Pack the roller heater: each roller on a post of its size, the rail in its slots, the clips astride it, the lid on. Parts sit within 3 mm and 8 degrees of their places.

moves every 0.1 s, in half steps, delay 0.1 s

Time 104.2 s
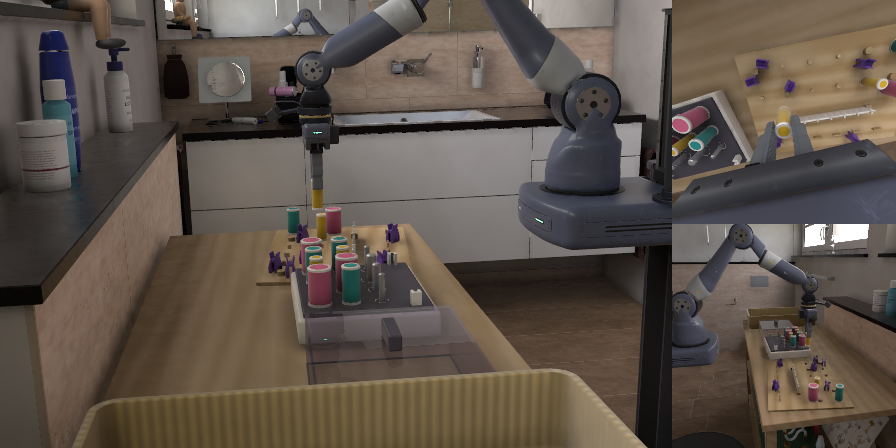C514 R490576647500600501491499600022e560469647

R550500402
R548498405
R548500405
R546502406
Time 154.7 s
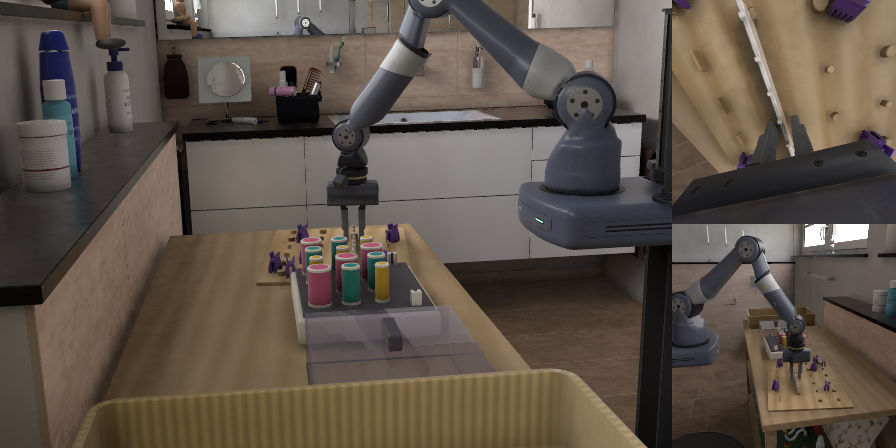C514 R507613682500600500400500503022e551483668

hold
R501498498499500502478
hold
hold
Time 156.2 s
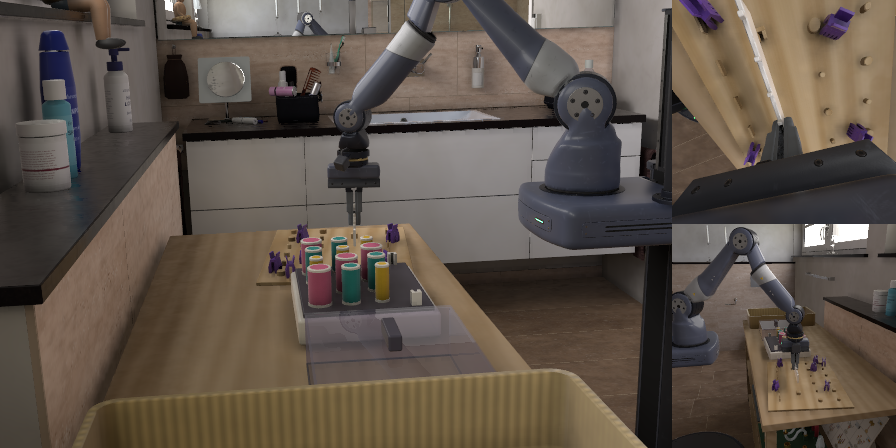C514 R508600678499600500400499503004e558474664

R520446407498496499500
R521462400497496501500
R522474394
R522484394498496499500
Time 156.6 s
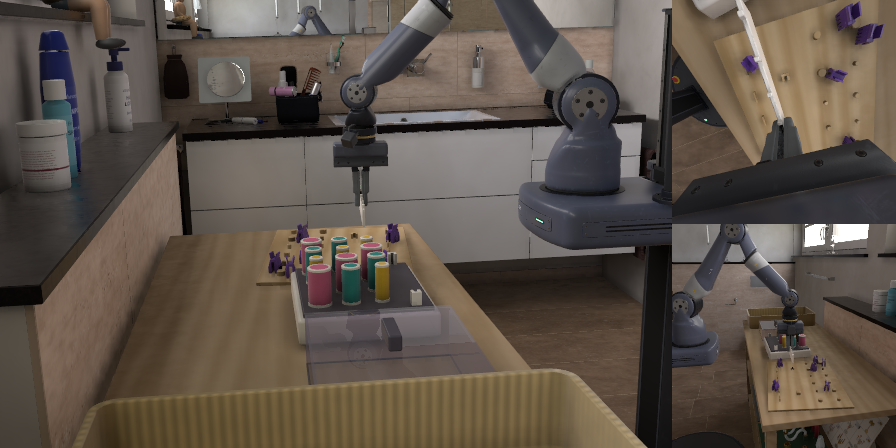C514 R511588659499600499400499500004e566464653

R522492391497496498500
R522496391496496500500
R521498393497496501500
R522500391497496501500
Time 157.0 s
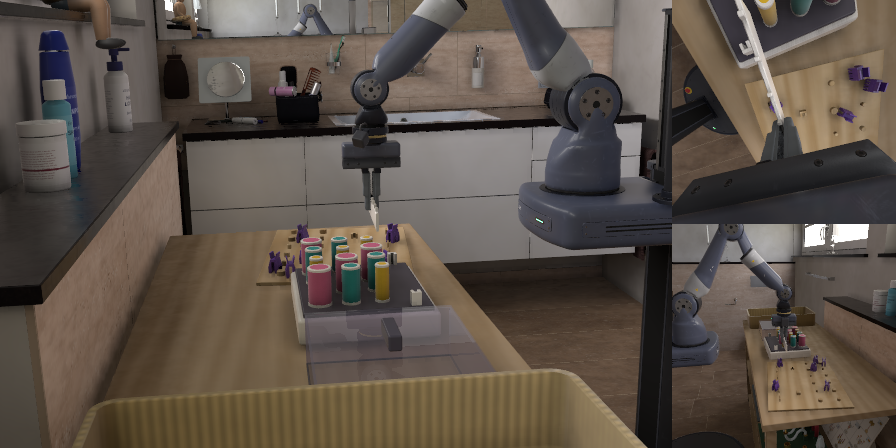C514 R516586636500600498400500497004e570461642

R522502394
R522504391497496501500
R521506393
R522506391496496500500
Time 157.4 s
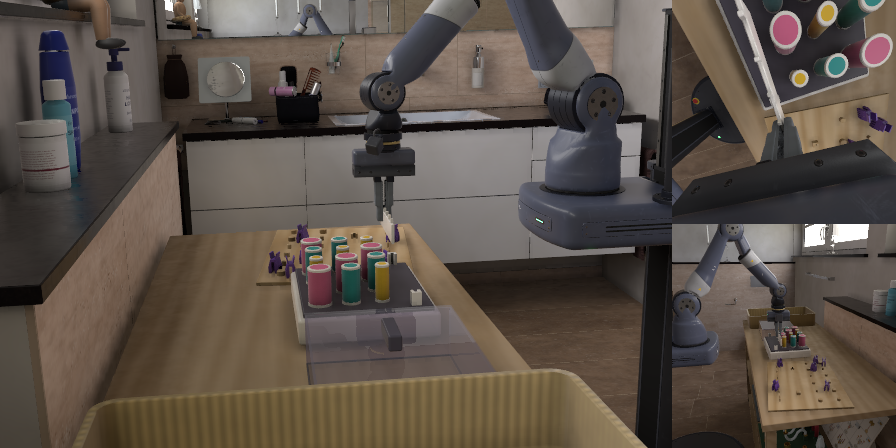C514 R521586612500600497400499494004e572462631

R520510398
R519516411498496499500
R512518437
R507518465
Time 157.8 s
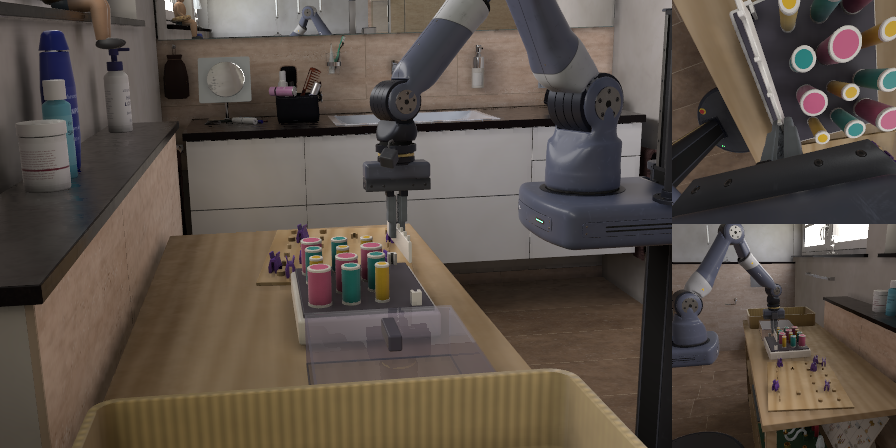C514 R525589590500600496400500492004e572465619

R502514485497500501500
R502512497
R501510503
R501508503
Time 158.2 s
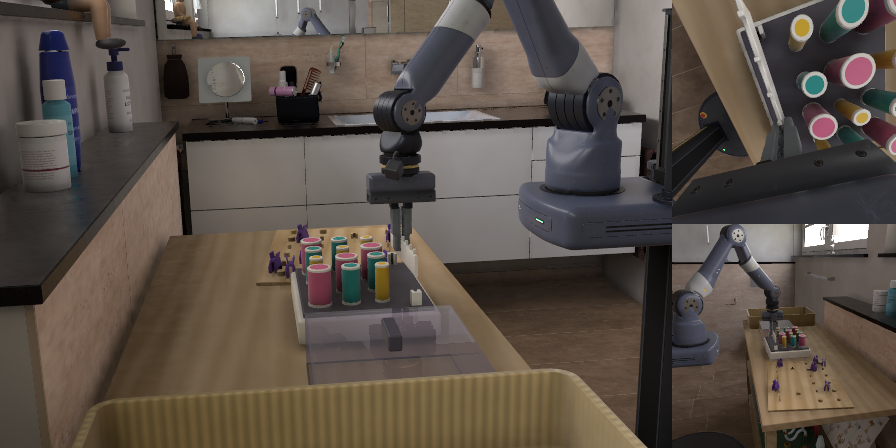C514 R526592584500600495400500491004e571467615

R501504503
hold
hold
hold
hold
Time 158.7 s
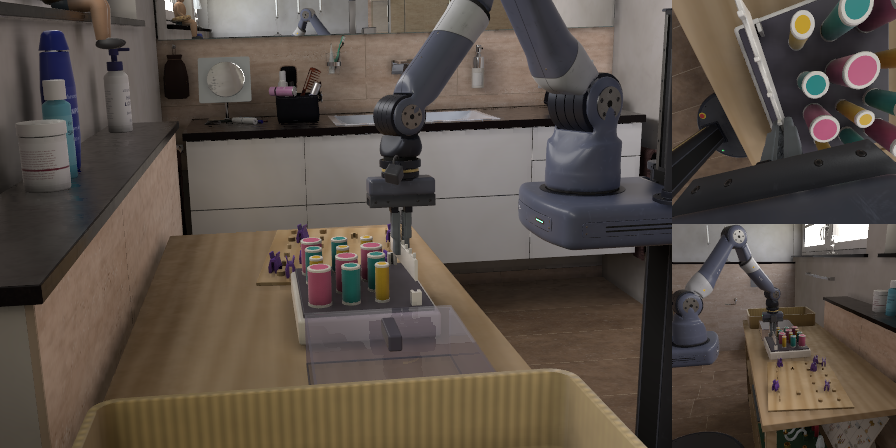C514 R526594585500600495400500491004e570468615

R501498503
hold
R501498503
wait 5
R502502504
R502506504
R501508503498500499500
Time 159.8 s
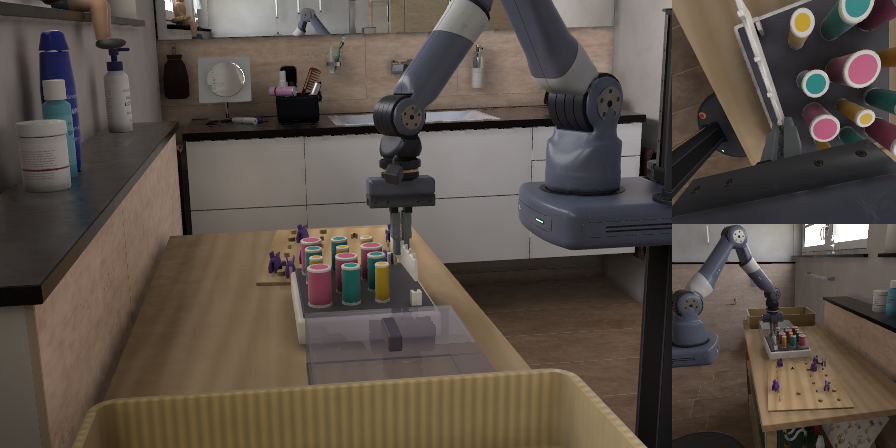C514 R526594585500600495400500491004e570468615

R501508503
R501506503
R499504502
hold
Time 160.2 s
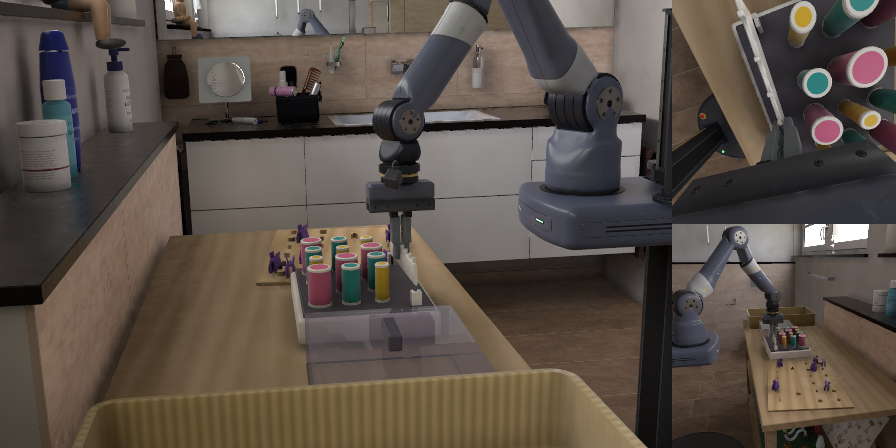C514 R526596585501600494400500491004e569469615

R503500502
R506500501
R503500502
R500502504503500499500
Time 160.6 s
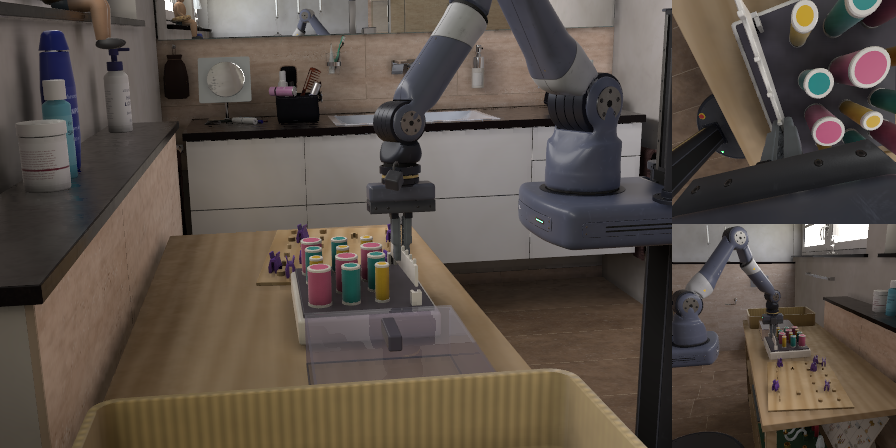C514 R526596585500600494400500491004e569469615

R499504506
R500504504503500499500
R502504504504500500500
R502504504
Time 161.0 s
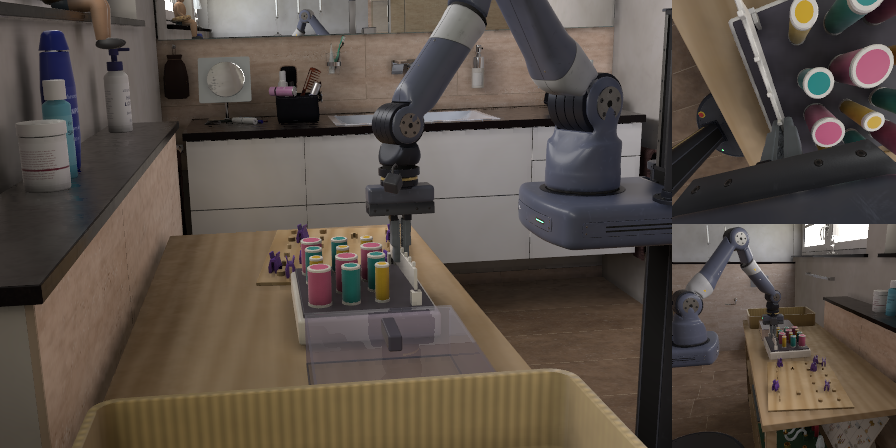C514 R526597585501600497400501491004e568470614

R500502504
R498500503
R502500504
R505502503502500501500
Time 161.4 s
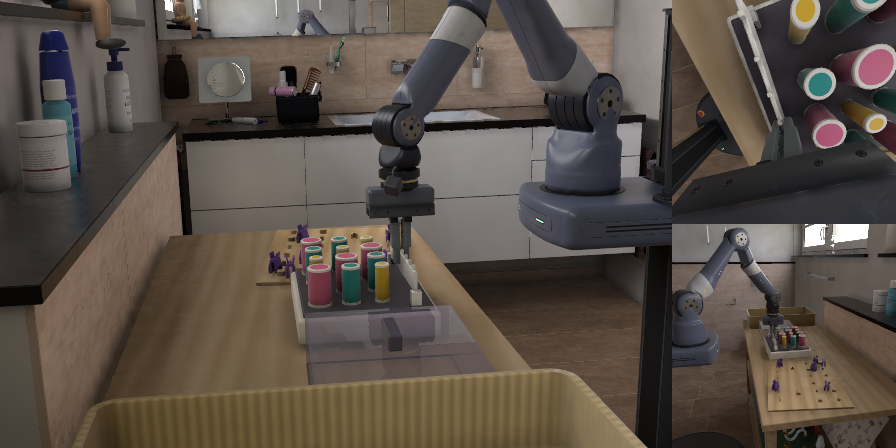C514 R526598585501600498400501491004e568471613

R503504502
R501506503
R501508503
R499508502502500501500
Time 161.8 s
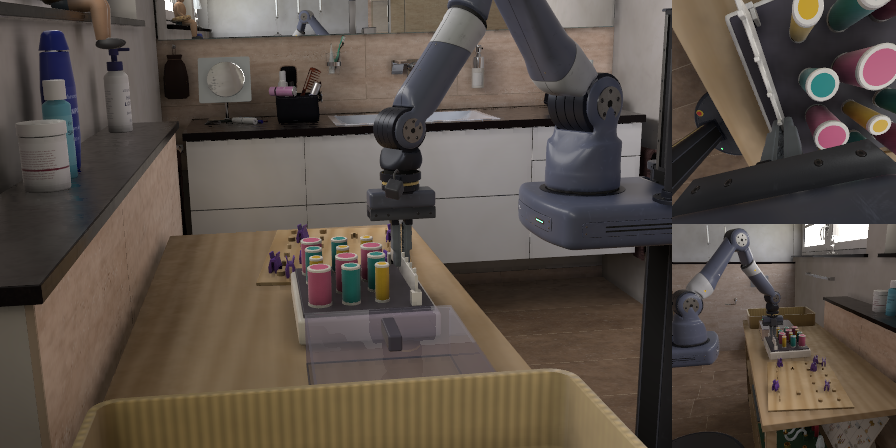C514 R526599585500600498400500491004e567471613

R499510502
R502510501
R502510501500500500500
hold
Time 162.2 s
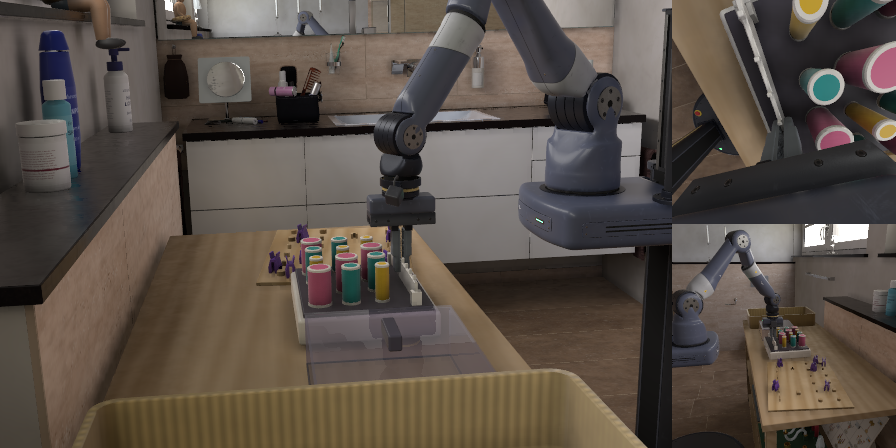C514 R526602585500600499400500491004e566473612

hold
R502502501500500500514
hold
hold
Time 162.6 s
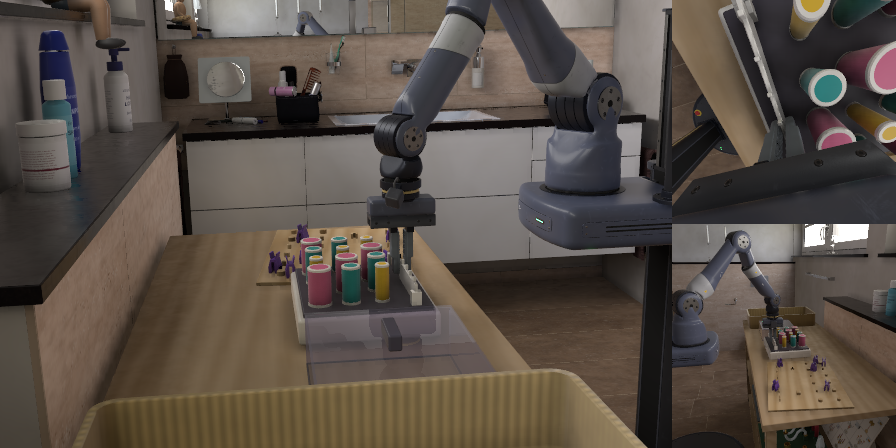C514 R526602585500600500400500491013e566473611

hold
R501498503
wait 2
R502478501
R501454503
R500430507500496500500
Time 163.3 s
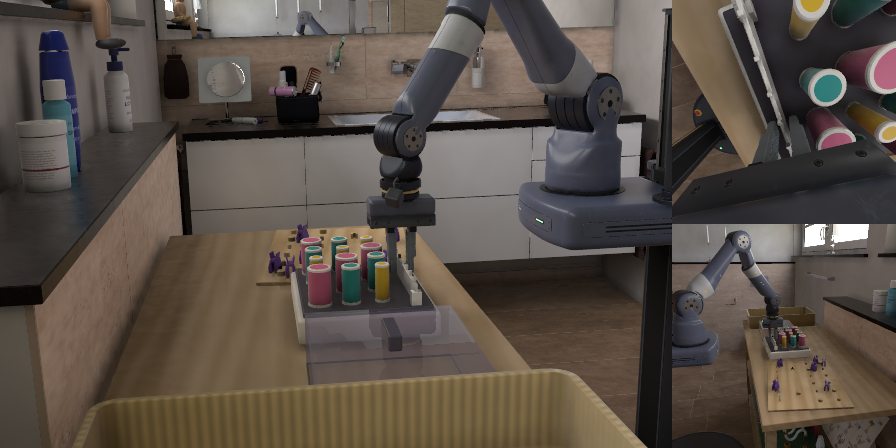C514 R526601585500600500400500491018e567472612

R499420521500494500514
R495434553500492500500
R492464589500490500500
R490484609500488500500
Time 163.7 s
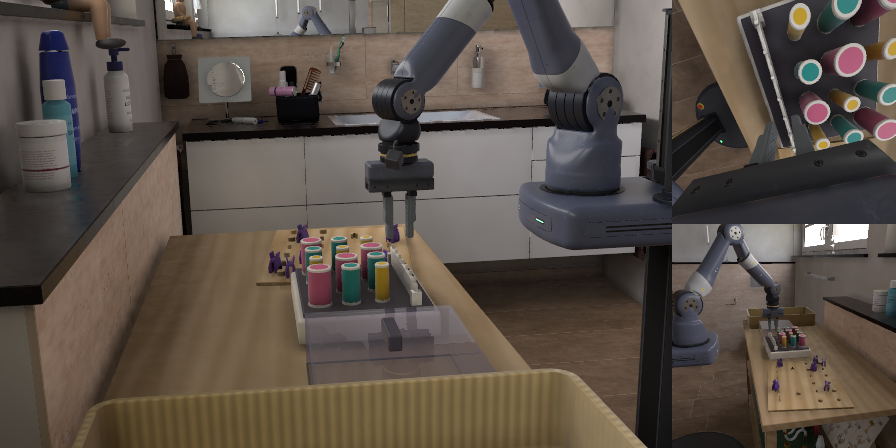C514 R525586590500600500401500487029e574464619

R489494610500488500500
R489500610500488500500
R489508610502488501500
R489520606502488501500
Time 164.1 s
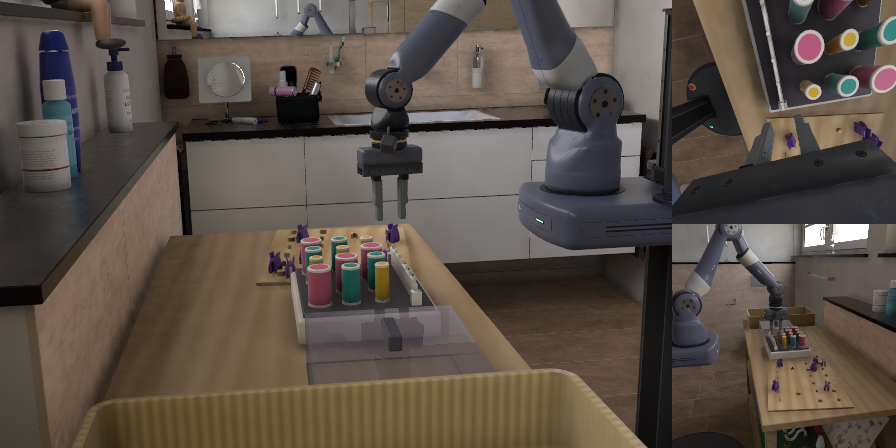C514 R523584614500600499402500478032e574460631

R489536599503490499500
R491556576503490499500
R495568553502490501500
R498558529500492500500
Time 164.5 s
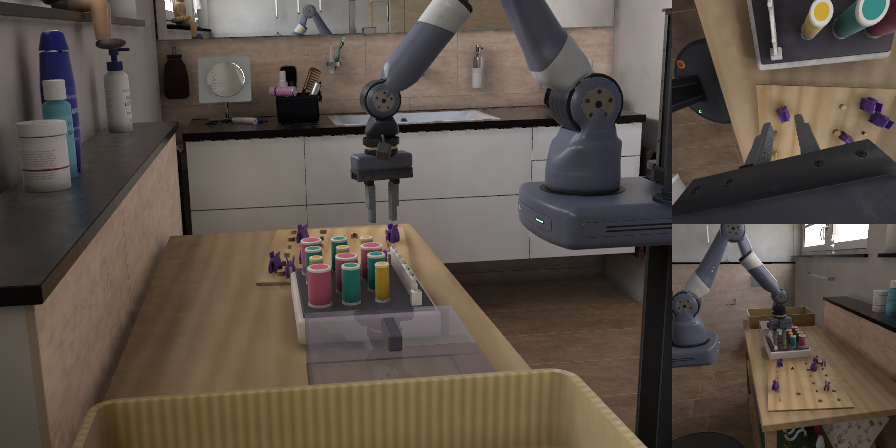C514 R520592634500600500404500470032e567463640

R500540512500496500500
R501524503
R502516501502498501500
R503512499
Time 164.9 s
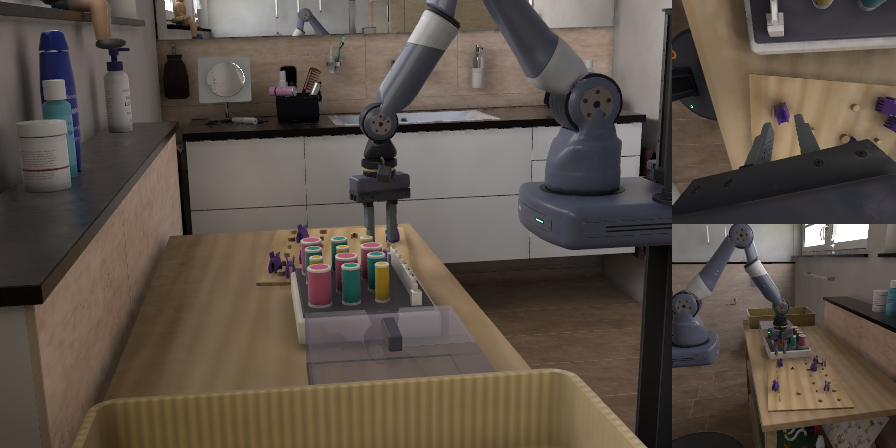C514 R520602638500600500406500467032e560469642

R501510498
R502506501
hold
hold
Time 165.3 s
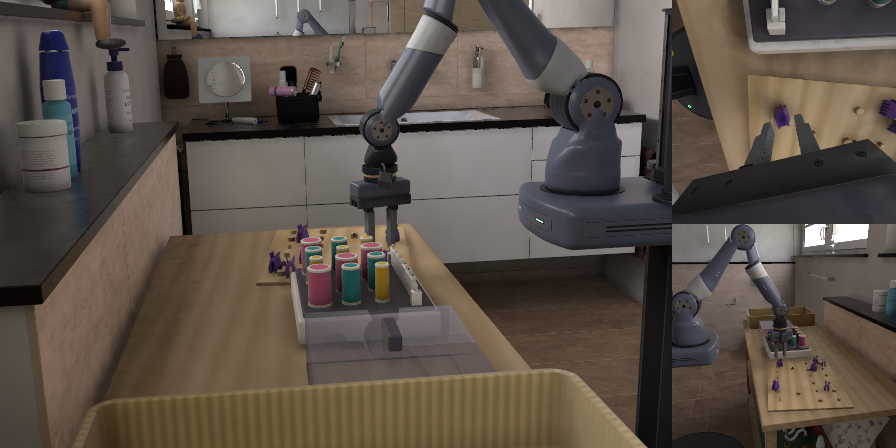C514 R520604638500600501406500466032e559471641

hold
R502500501
R502506504
R504510505
R504510505
R502508504
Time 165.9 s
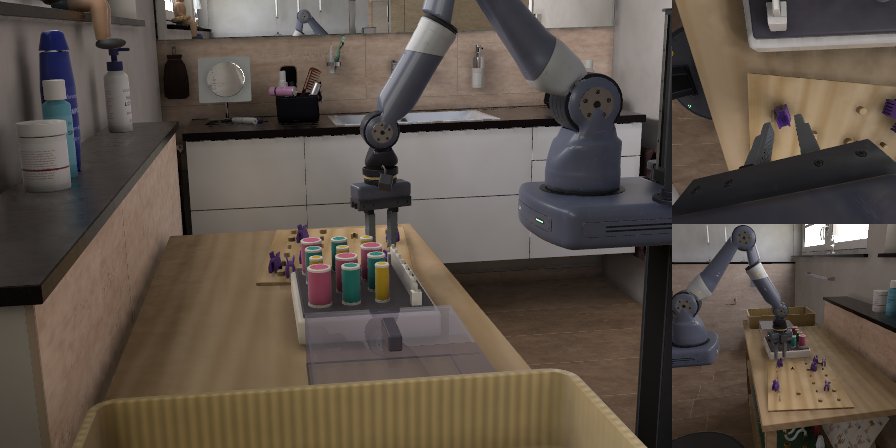C514 R520606639500600501406501466032e558471642

R502508501
R500510500
R500512500
R502510501
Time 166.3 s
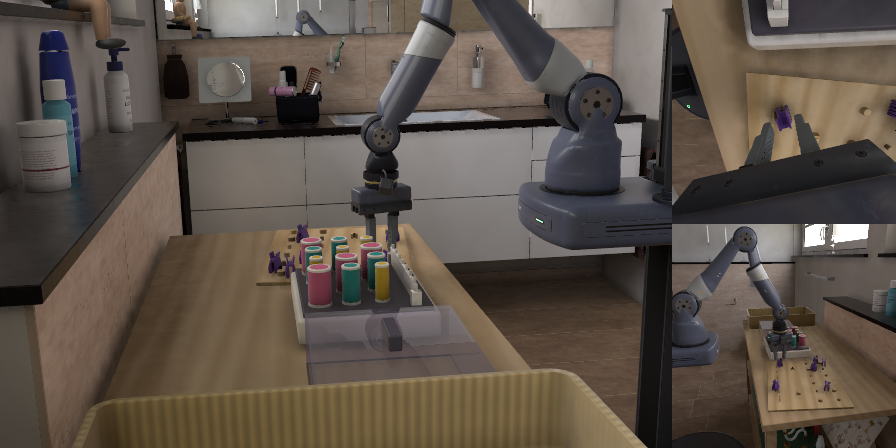C514 R520608639500600501406500466032e556473642

R502510501
R502510501
R502510501
hold
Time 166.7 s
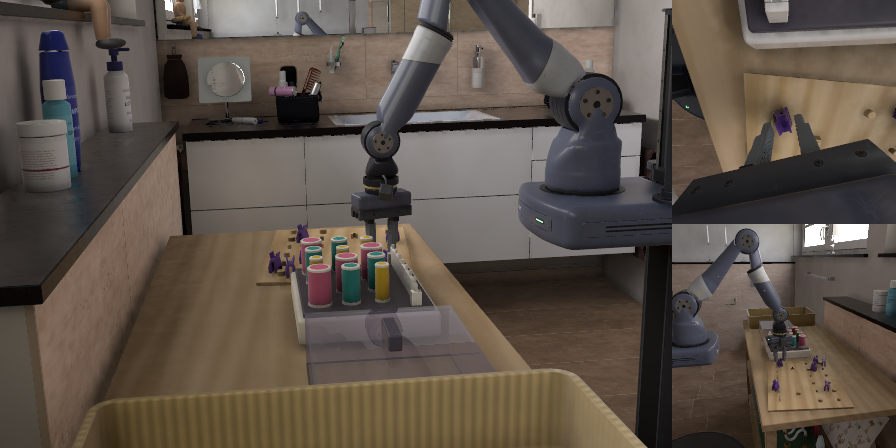C514 R520611639500600501406500466032e555474641

hold
R502498501499500502481
hold
hold
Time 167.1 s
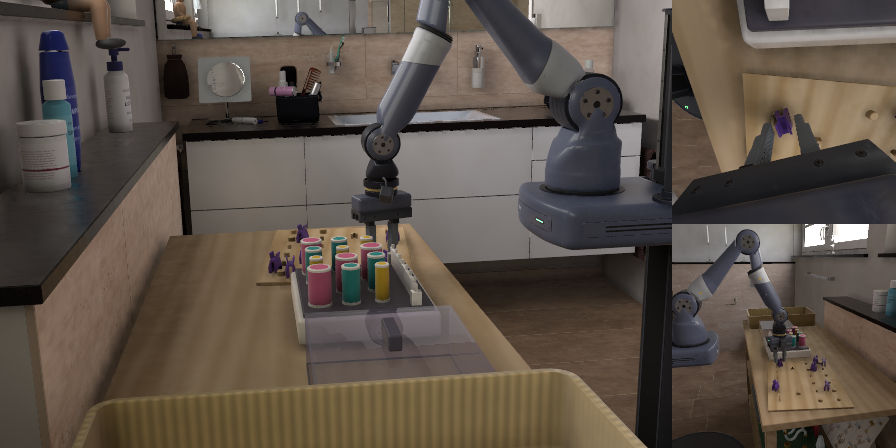C514 R520611639500600500406500466029e554475642

hold
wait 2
R500500500500500500495
R500496500
R500480500
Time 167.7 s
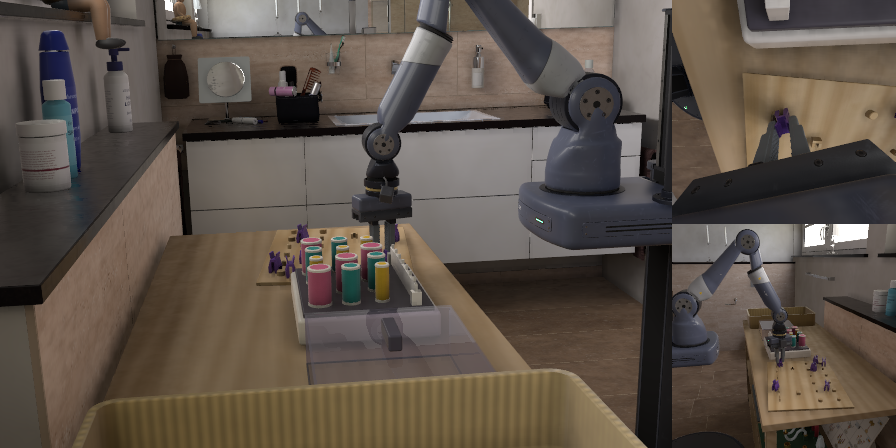C514 R520611639500600500406500466017e554475642

R503460499
R504436490500504500500
R505418477500506500500
R507416458498508499500
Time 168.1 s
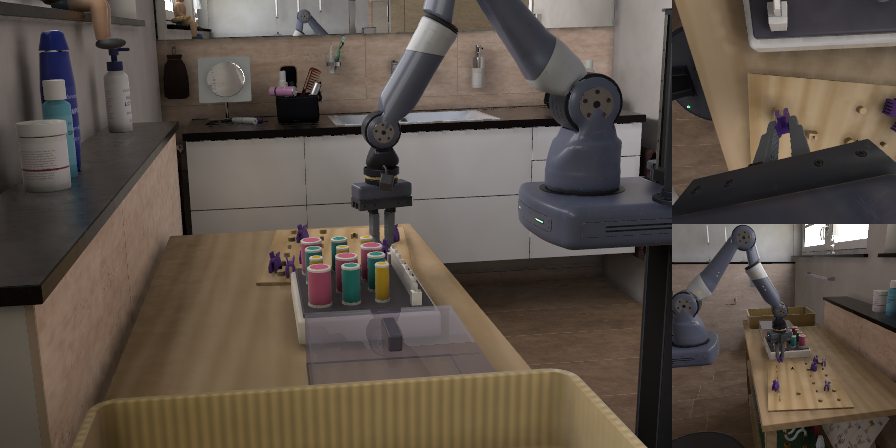C514 R520603638499600500406500467017e560469641

R508424437498508499500
R509442421500508500500
R510456407500508500500
R510474403498508499500
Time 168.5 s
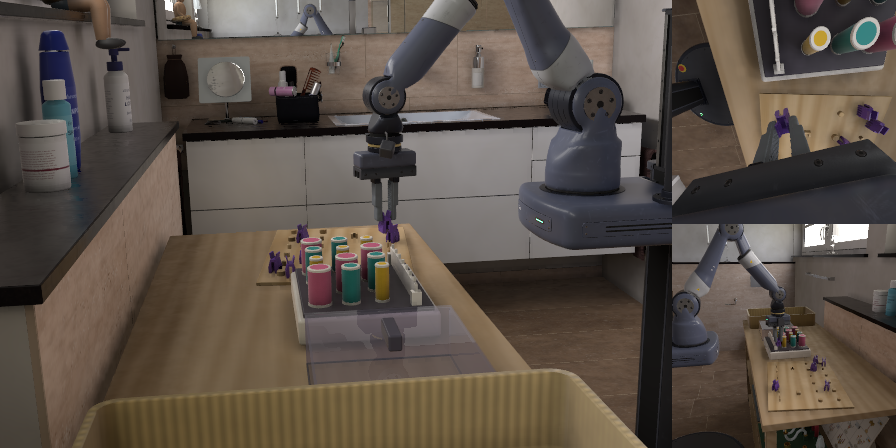C514 R522587625499600500404500473017e572461636

R509484400498510499500
R510492399500510500500
R510498399500508500500
R510500399498508499500
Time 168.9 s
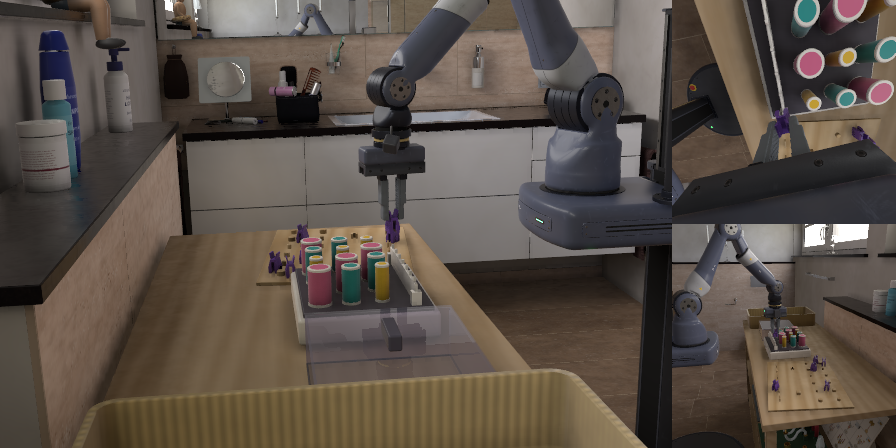C514 R524583603500600501402500479017e575461626

R510500399498508499500
R510500399497508501500
R512502400497508501500
R511504409500508500500
